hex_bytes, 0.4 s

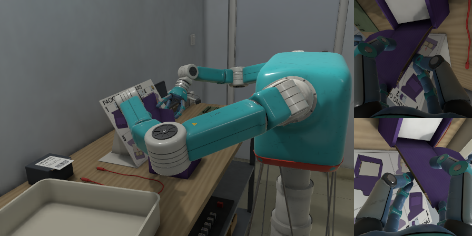R -44 411 1249, -39 72 -57, -56 -68 -48, 71, tips 0 -7 123, 40 0 123, 0 77 121, -9 0 124. L -122 406 1052, 13 72 68, 8 68 -73, 72, tips 0 7 123, 40 0 123, 0 -78 121, -9 0 124. Base. Camera 584, -1 32 95, 100 3 0

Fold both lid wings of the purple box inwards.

9148A48D47846FFA596C98008097F28008008008008107FE80080080090975A8CA8746FD5E17458007EF80080080080080080C802800800800800800800
